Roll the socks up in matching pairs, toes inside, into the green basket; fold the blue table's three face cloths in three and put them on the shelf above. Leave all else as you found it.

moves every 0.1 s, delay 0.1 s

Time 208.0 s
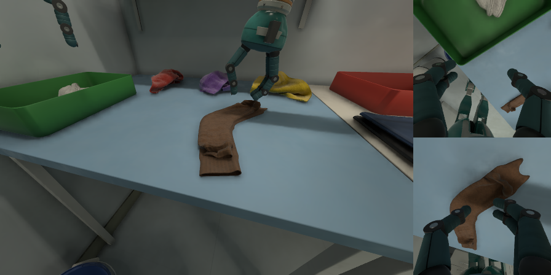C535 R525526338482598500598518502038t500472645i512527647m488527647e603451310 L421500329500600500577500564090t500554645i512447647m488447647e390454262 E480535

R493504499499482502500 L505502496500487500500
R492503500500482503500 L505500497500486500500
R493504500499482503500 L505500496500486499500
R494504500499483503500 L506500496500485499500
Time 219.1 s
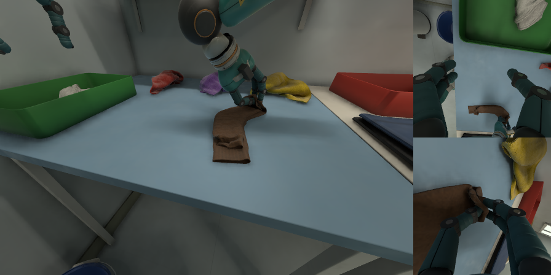C536 R532539346564568537559427534000t500495646i512509648m488510648e558462325 L425506324499600500517500599090t500554645i512447647m488447647e388459260 E480535

R494505497503500496500e481501500
R495503498502500497500e485499500
R498504498501500498500e489499500
hold
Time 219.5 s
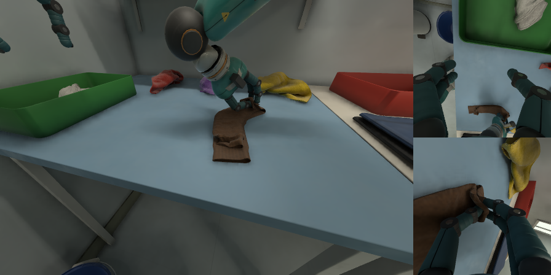C536 R530540345567562539554422531000t500495646i512509648m488510648e553462325 L425505324499600500517500599090t500554645i512447647m488447647e388459260 E480535

R499499500500500500500
hold
hold
R501499501t500508496e498496499
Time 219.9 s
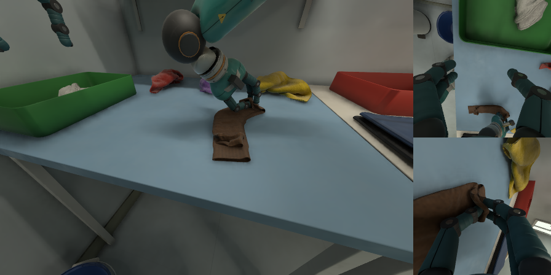C535 R532536344568562539554421531000t500495646i512509648m488510648e553457324 L426500324499600500518500598090t500554645i512447647m488447647e389454261 E480535

R502497501t500502497i500496497m500496497e499492499
R502496501500500501500t500491499i500505498m500504498e499490499
R502498500499500501500t500485500i500511499m500510499e501491500
R501496501499500502500t500484501i500512500m500511500e503492500
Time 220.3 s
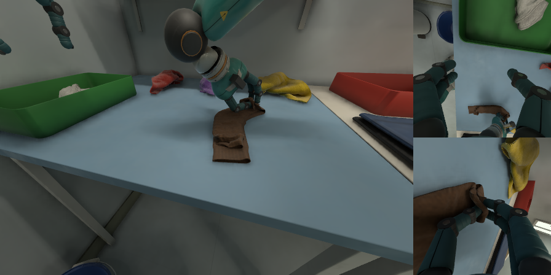C536 R531540345567562539554422531004t500490645i512511646m488511646e551459325 L425505324499600500517500599090t500554645i512447647m488447647e388459260 E480535

R501497501498500502500t500490500
R500496501498500503500t500496500i500503500
R500497500498500504500i500501500m500501500
R499497499497500505500
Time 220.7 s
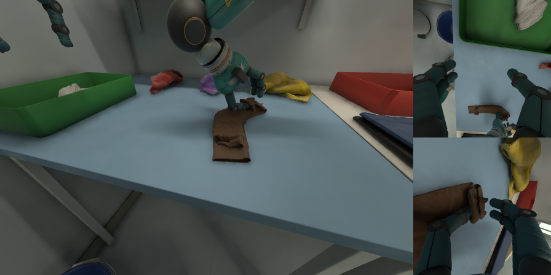C535 R532533344565567537558425533026t500477645i512521647m488521647e555451324 L426500324499600500518500598090t500554645i512447647m488447647e389454260 E480535

R498497499496500506500
R498497499495500508500
R498496499494500510500
R500496499494500511500
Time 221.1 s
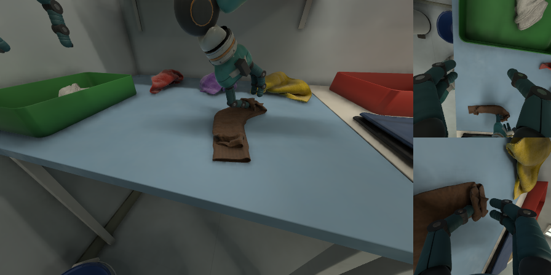C535 R531532344556576532566436538026t500477645i512521647m488521647e562448323 L426501324499600500518500598090t500554645i512447647m488447647e389454260 E480535

R501496500494500511500
R504495502492500512500
R506494503491500514500e535497493
R507493504491500515500e537498491
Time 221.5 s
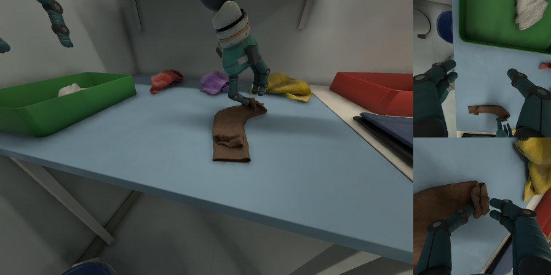C535 R532530344543587524575451543026t500477645i512521647m488521647e571446322 L426501324499600500518500598090t500554645i512447647m488447647e389454260 E480535

R508493504491500515500
R507494505491500515500
R507497504491500515500
R508499504491500515500
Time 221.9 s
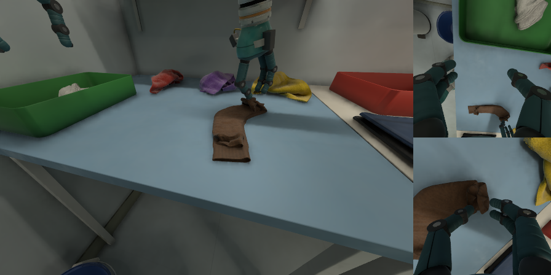C535 R535528346519598510585479549026t500477645i512521647m488521647e590445316 L426500324499600500518500598090t500554645i512447647m488447647e389454260 E480535

R508499504491501515500
R507501504491501515500
R506501504492500514500
R504501503496500509500
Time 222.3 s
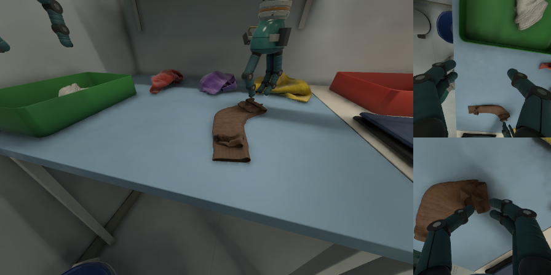C535 R537528347499600499587501549026t500477645i512521647m488521647e598446312 L426500324499600500518500598090t500554645i512447647m488447647e389454260 E480535

R502500501499500503500
R500500500
hold
hold
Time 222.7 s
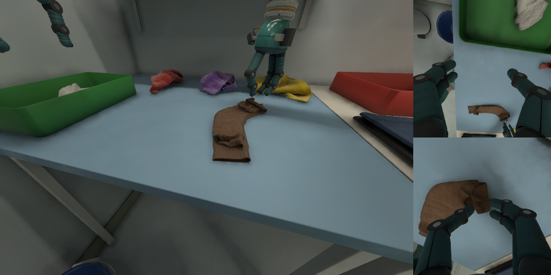C535 R538528347494600497587507549026t500477645i512521647m488521647e601447310 L426500324499600500518500598090t500554645i512447647m488447647e389454260 E480535

R501502501499499501500
R501504502498499503500
R501507504497499504500
R501509505497498505500
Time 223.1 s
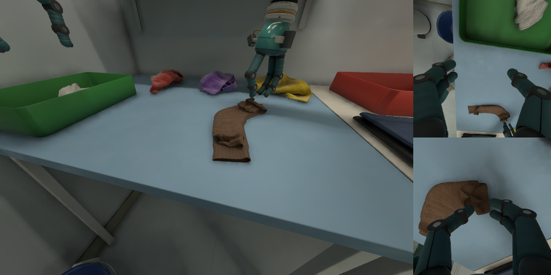C535 R538530348490599494586511550026t500477645i512521647m488521647e601448311 L426500324499600500518500598090t500554645i512447647m488447647e389454260 E480535

R500511504497498505500
R500511503498499503500
R500511501499499501500
R500511500
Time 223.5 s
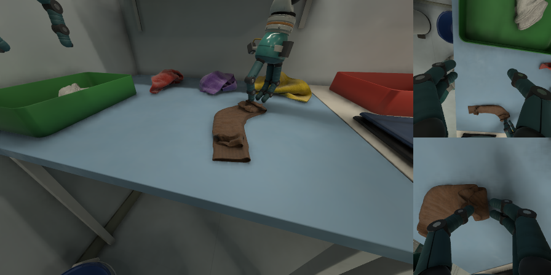C535 R538534350486599491584517551026t500477645i512521647m488521647e601451311 L426500324499600500518500598090t500554645i512447647m488447647e389454260 E480535

R500511500
R500510500
R500507499
R500504500t500501500
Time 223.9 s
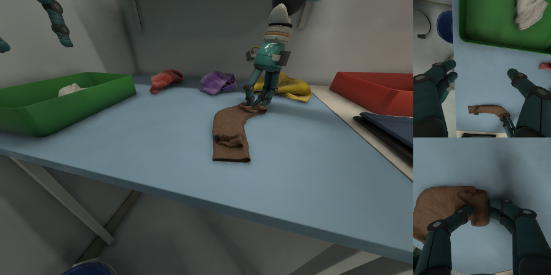C535 R538538349486598490584517552026t500477645i512521647m488521647e600453312 L426500324499600500518500598090t500554645i512447647m488447647e389454260 E480535

R500503500
hold
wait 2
R499502499500500501500t500505500i500496500m500496500
R497502498
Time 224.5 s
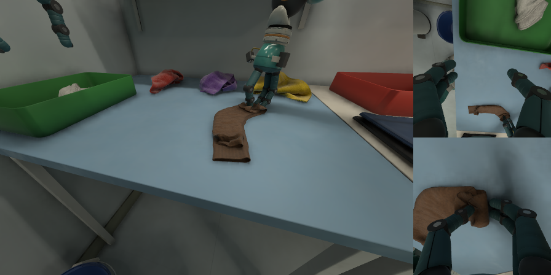C535 R538538350485599491584517552025t500478645i512521646m488521646e600453312 L426501324499600500518500598090t500554645i512447647m488447647e389454261 E480535

R497502498499500501500i500496500m500496500
R497501498t500504500i500496500m500496500
R498501498t500504500i500496500m500496500
R497501498i500496500m500496500
